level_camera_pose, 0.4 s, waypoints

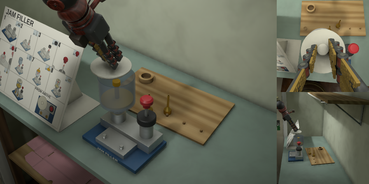R -79 512 807, 29 85 43, 84 0 -54, 26. Camera 810, 0 62 79, 100 0 0
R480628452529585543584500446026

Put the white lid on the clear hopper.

R477635448528586543584500446019
